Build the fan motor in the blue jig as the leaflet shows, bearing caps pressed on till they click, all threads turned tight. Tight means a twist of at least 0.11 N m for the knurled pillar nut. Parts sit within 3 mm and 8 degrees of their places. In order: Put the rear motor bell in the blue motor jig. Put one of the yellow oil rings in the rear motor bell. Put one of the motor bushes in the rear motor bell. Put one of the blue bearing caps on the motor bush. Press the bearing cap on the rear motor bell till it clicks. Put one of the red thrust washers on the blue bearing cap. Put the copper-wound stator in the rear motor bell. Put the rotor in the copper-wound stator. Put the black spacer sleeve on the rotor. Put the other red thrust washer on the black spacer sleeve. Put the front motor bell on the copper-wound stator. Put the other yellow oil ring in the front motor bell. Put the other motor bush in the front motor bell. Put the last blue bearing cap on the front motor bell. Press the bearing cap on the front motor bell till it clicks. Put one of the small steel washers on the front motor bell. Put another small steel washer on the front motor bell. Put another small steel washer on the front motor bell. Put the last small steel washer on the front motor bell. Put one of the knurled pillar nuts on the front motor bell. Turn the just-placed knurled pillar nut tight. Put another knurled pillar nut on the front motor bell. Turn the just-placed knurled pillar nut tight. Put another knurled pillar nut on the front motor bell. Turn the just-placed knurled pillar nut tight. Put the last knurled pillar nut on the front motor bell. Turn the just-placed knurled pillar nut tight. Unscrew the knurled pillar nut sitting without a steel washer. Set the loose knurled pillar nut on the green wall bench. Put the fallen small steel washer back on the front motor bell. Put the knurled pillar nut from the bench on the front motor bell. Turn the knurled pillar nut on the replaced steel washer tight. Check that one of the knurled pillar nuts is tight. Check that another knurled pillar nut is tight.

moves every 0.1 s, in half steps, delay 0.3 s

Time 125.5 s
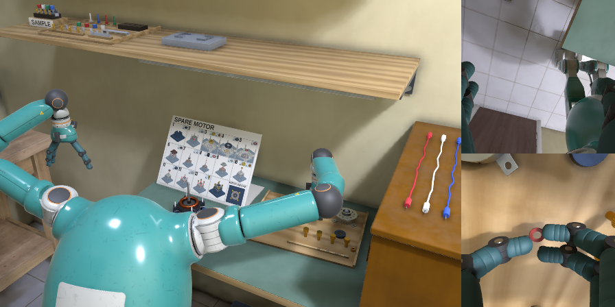C528 R571731570500600499497499400006t500486629i512512631m488506629e569669497 L362685577500600500598500479126t500575645i512426647m488426647e305662544

R384454501499466501500
R384454501500466500500
R384456501500464500500e490486541
R382458500499464501500e486480550
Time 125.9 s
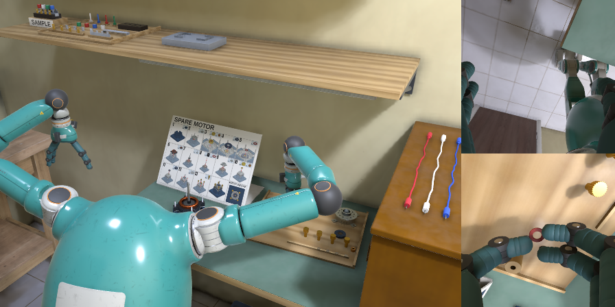C528 R546720570501600499523498403006t500486629i512512631m488506629e568667499 L362685577500600500598500479126t500575645i512426647m488426647e305662544

R382460500500466503500e481480557
R381460501500466503500e473480569
R381462501499464501500e469478573
R381464501499464501500
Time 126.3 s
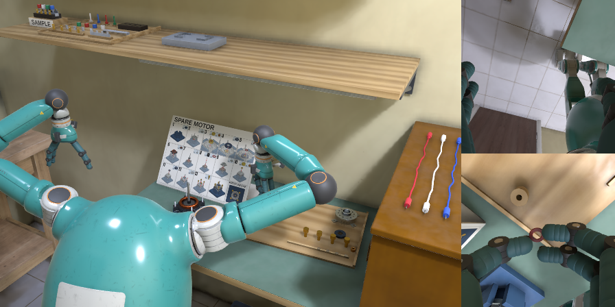C528 R524712570501600499545499411006t500486629i512512631m488506629e565664510 L362685577500600500598500479126t500575645i512426647m488426647e305662544

R381464501500464500500
R381466501500464500500
R382472500500466503500
R390478499500468503500e432474568
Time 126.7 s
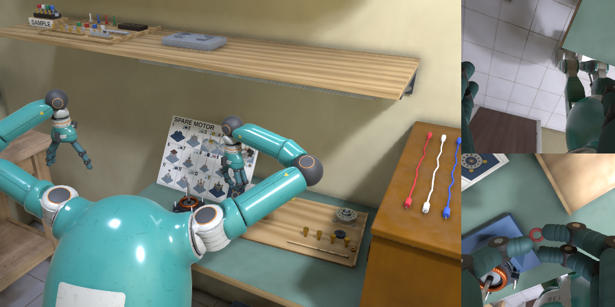C528 R498704570502600499567498426006t500486629i512512631m488506629e556659527 L362685577500600500598500479126t500575645i512426647m488426647e305662544

R404484500500472500500e436472554
R419490499500476500500e439484549
R439502501500482503500e455496537
R456512502500486503500
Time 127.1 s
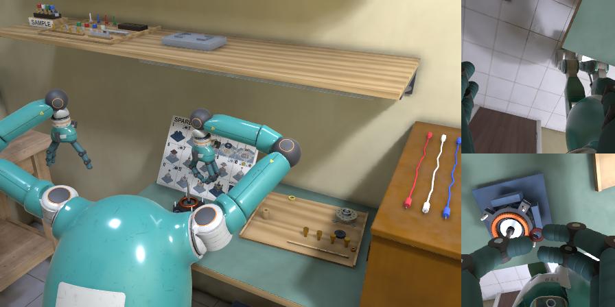C528 R475699570502600499583498444006t500486629i512512631m488506629e541653543 L362685577500600500598500479126t500575645i512426647m488426647e305662544

R477510501
hold
R500500500
hold
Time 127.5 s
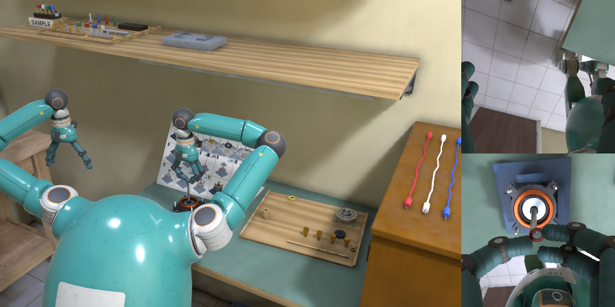C528 R464700570501600499588498453006t500486629i512512631m488506629e534653549 L362685577500600500598500479126t500575645i512426647m488426647e305662544

hold
R500504500
R500508500
R500510500
R500510500
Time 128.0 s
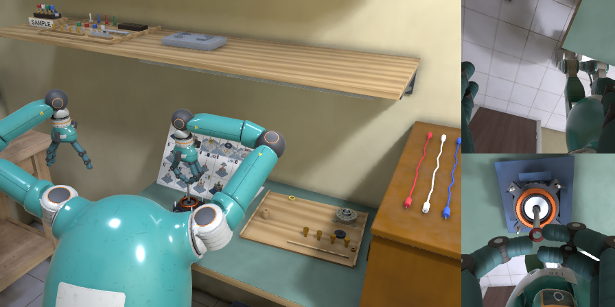C528 R464700570501600499588499453006t500486629i512512631m488506629e534653549 L362685577500600500598500479126t500575645i512426647m488426647e305662544

R500510500t500503499i500494497
R500510500
R500510500
R500508500
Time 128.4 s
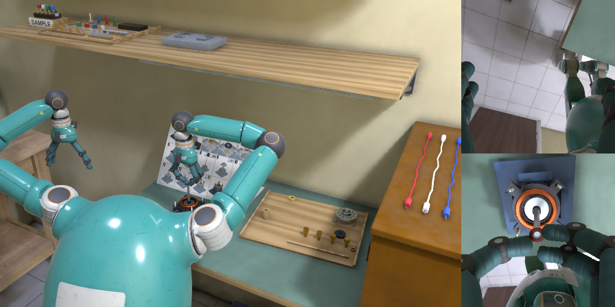C528 R464702570501600499588499453006t500486629i512512631m488506629e534654549 L362685577500600500598500479126t500575645i512426647m488426647e305662544

hold
hold
R500500500
hold
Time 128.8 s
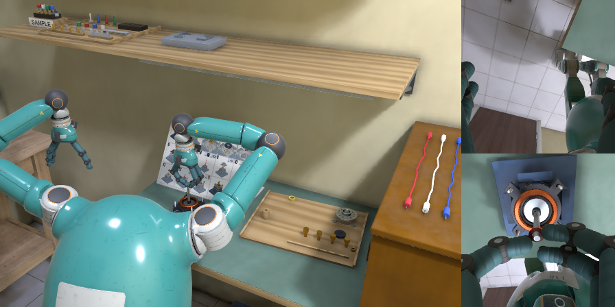C528 R464704570501600499588499453006t500486630i512511631m488506629e534655550 L362685577500600500598500479126t500575645i512426647m488426647e305662544

R500504500
R500518500
R500532500
R500540500
R500544500
R500542500
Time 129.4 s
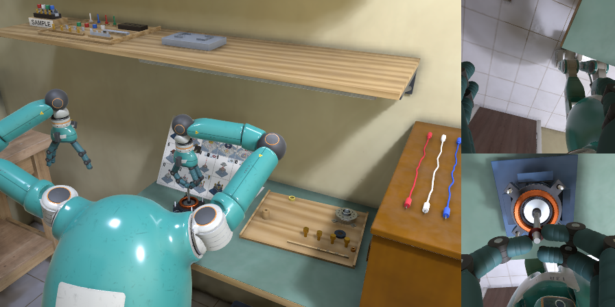C528 R464708570501600499588499453006t500486630i512511631m488506629e535656550 L362685577500600500598500479126t500575645i512426647m488426647e305662544

R500540500
R500532500
R500524500i500496498
R500512500t500501499i500499499
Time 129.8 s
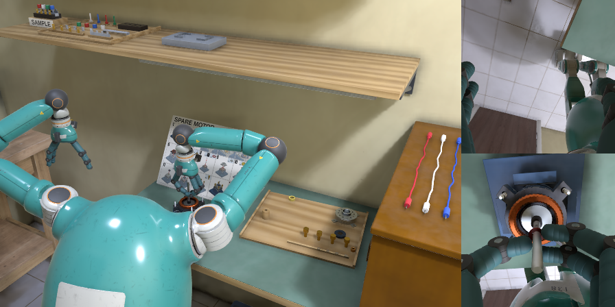C528 R464717570501600499588499453006t500486630i512511631m488506629e536661552 L362685577500600500598500479126t500575645i512426647m488426647e305662544

Rt500499500i500501500m500501500
Rt500497500i500502500m500502500
R500500500t500496500i500504500m500504500
Rt500496500i500506500m500509501
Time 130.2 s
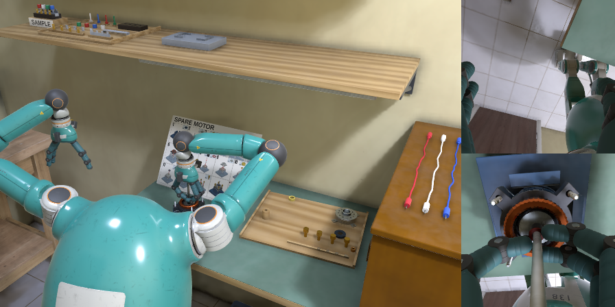C528 R464720570501600499588499453007t500486630i512511631m488506629e536662552 L362685577500600500598500479126t500575645i512426647m488426647e305662544

Ri500504499
Rt500500499m500506501
Rm500503501
hold
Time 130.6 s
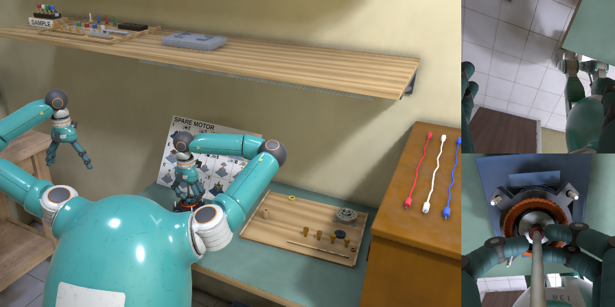C528 R464720570501600499588499453017t500481630i512516631m488514630e536662552 L362685577500600500598500479126t500575645i512426647m488426647e305662544

hold
hold
R500474500e495480494
R500446500t500496500i500504500m500505500
R507420499t500488501i500512500m500513500
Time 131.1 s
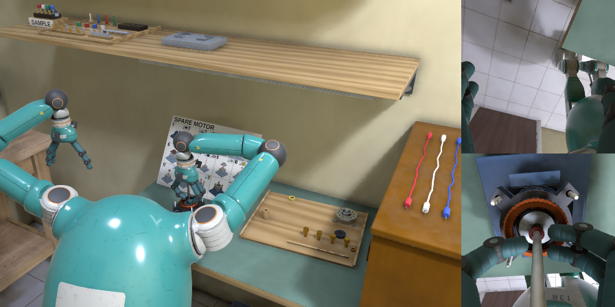C528 R464720570501600499588499453018t500482629i512517630m488516630e536663552 L362685577500600500598500479126t500575645i512426647m488426647e305662544

R521408500t500483505i500520508m500520508
R551412503t500481512i500525516m500525516
R582426505500498500500t500477514i500527514m500527514
R604450506t500479510e560500438
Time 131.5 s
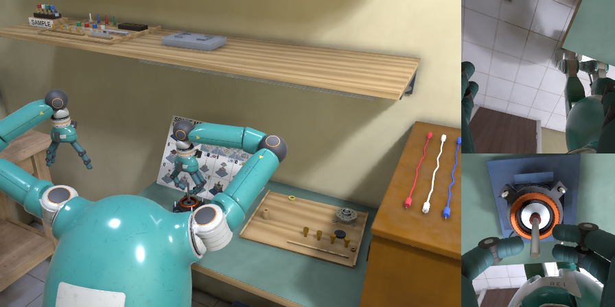C528 R466705570501600499588499453039t500472631i512528633m488528633e536655549 L362685577500600500598500479126t500575645i512426647m488426647e305662544

R614472508499498499500t500486505i500510502m500510502e562508434
R619490507499496499500m500504500e564518430
R619500507t500497500e557520431
R620508506500498500500
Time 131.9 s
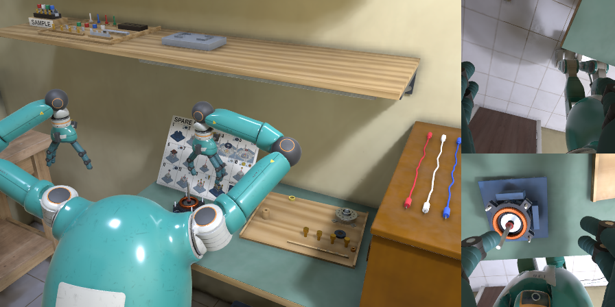C528 R490692572501600499589499455093t500445645i512555647m488555647e548655536 L362685577500600500598500479126t500575645i512426647m488426647e305662544

R621514507500498500500t500499500
R620518509
R616522507499496499500
R616526507
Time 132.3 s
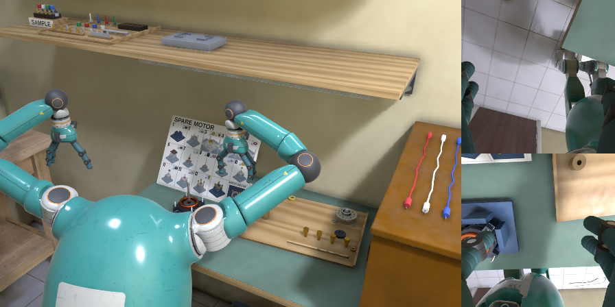C528 R516695573500600500590500456096t500443645i512555647m488556647e560660521 L362685577500600500598500479126t500575645i512426647m488426647e305662544

R616528507501498499500
R616530507501498499500
R613532507
R611536508500496500500e507508475
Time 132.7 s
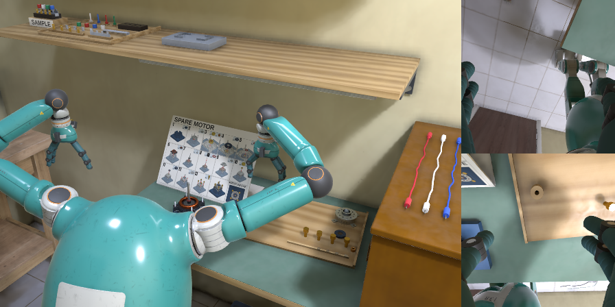C528 R542700575500600500591500458096t500443646i512555647m488556647e565664510 L362685577500600500598500479126t500575645i512426647m488426647e305662544

R613538507e505508482
R613538507e503508495
R613542507501498499500
R609544508501496499500
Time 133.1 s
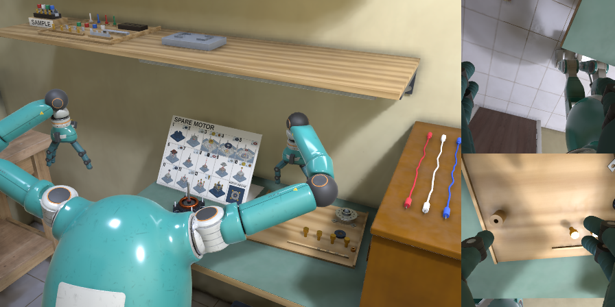C528 R566708577499600499592500460096t500443646i512556647m488556647e567667505 L362685577500600500598500479126t500575645i512426647m488426647e305662544

R607548507
R597546507
R589544507501498499500
R575540506
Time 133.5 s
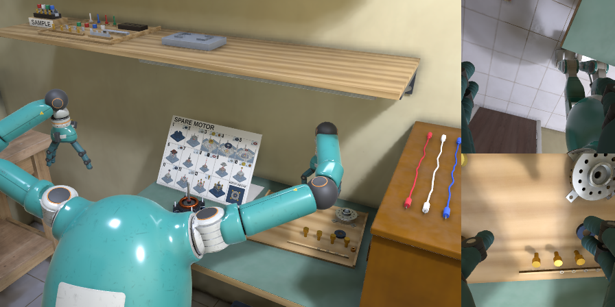C528 R587716578499600500592500461096t500443646i512556647m488556647e567670508 L362685577500600500598500479126t500575645i512426647m488426647e305662544

R561538505500498500500
R544536504
R530532503
R515520502
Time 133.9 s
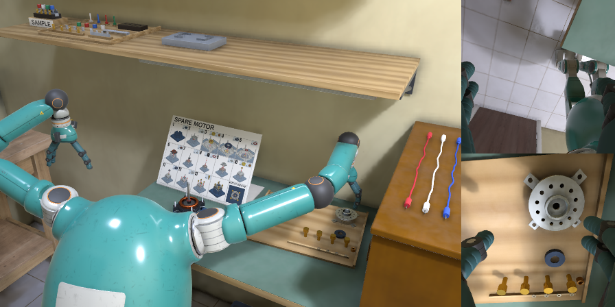C528 R606726579499600500593501462096t500443646i512556647m488556647e566675516 L362685577500600500598500479126t500575645i512426647m488426647e305662544

hold
hold
hold
R503520503
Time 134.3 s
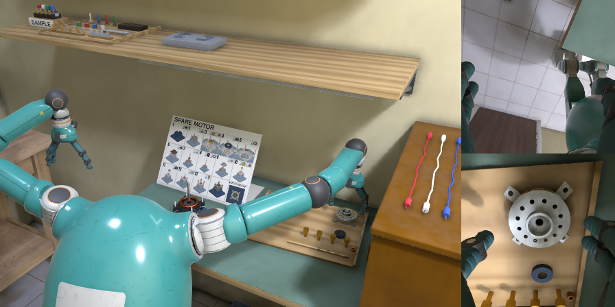C528 R609730579499600500593501462096t500443646i512556647m488556647e565677520 L362685577500600500598500479126t500575645i512426647m488426647e305662544

R507542505
R505546503500498500500
R503534500
R499518499
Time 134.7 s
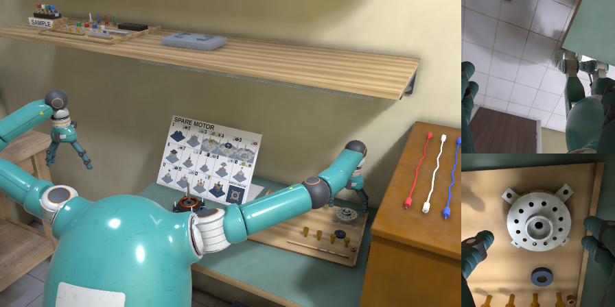C528 R609734580500600500593500462096t500443646i512556647m488556647e565679521 L362685577500600500598500479126t500575645i512426647m488426647e305662544

hold
R500500500
Rt500505500i500497500m500496500
Rt500513499i500489500m500488500
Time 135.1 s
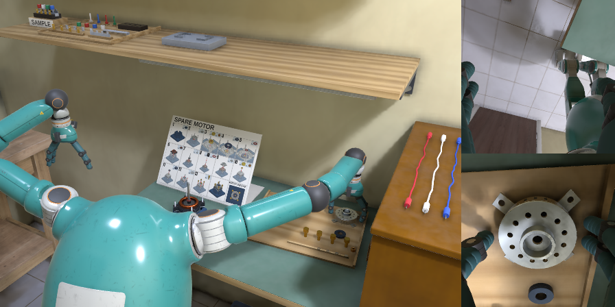C528 R610739580500600500593500463096t500443646i512556647m488556647e565681520 L362685577500600500598500479126t500575645i512426647m488426647e305662544

Ri500489500m500488499
Rt500508498i500489495m500488494
Rt500494501i500497498m500497499
Rt500501501i500499501m500497502
Rt500511501i500496503m500494503
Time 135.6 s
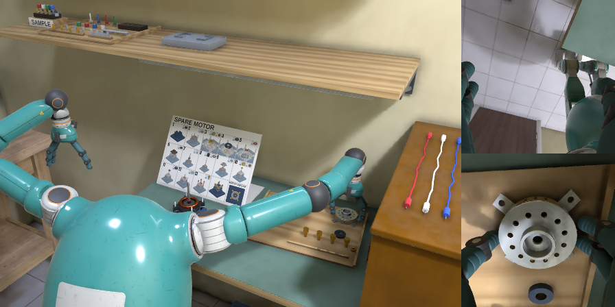C528 R610739580500600500593500463075t500453645i512545646m488545645e565681520 L362685577500600500598500479126t500575645i512426647m488426647e305662544

Rt500520499i500485500m500485498
Rm500484497
Rt500517498i500485497m500484495
Ri500487497
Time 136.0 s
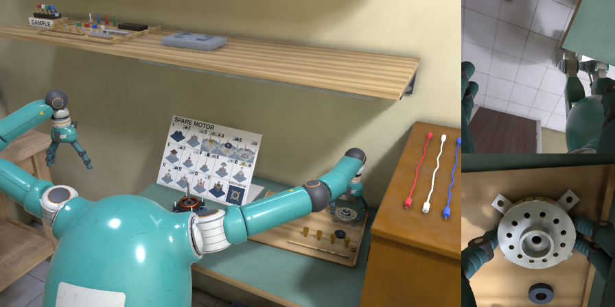C528 R609739580500600500593500463073t500453646i512543646m488543646e565681520 L362685577500600500598500479126t500575645i512426647m488426647e305662544

hold
hold
R489480499
R475460498
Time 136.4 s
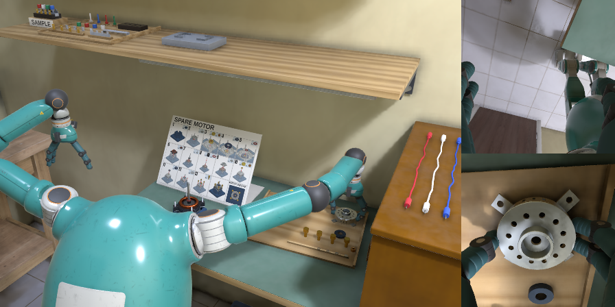C528 R610739580500600500593500463073t500452645i512542645m488542644e565681520 L362685577500600500598500479126t500575645i512426647m488426647e305662544

R453450499499502499500
R432450496
R412450495500502500500
R398448494e504466454
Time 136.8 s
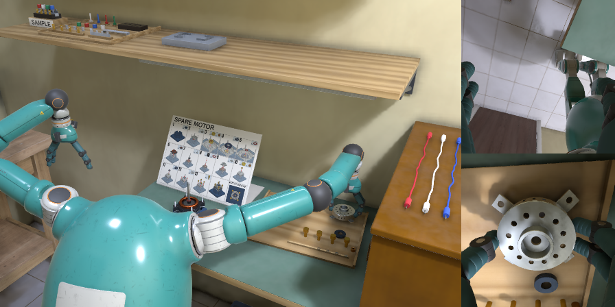C528 R602731580500600499593499462073t500452645i512542645m488542644e566677516 L362685577500600500598500479126t500575645i512426647m488426647e305662544

R391450495501502501500
R387450496
R387452496499502501500
R387454496499502501500
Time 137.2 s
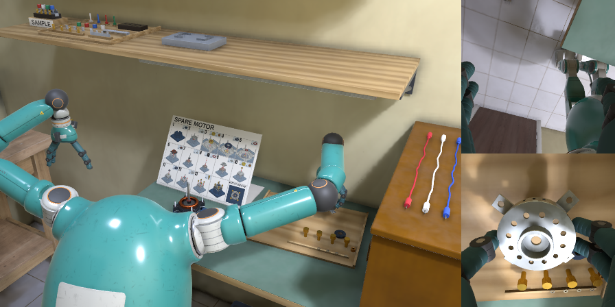C528 R580720578501600500592500461073t500452645i512542645m488542644e568670506 L362685577500600500598500479126t500575645i512426647m488426647e305662544

R386458494501502501500i500488499m500486499
R386458494501502501500
R383458494500502503500
R384460496499502501500e488484535
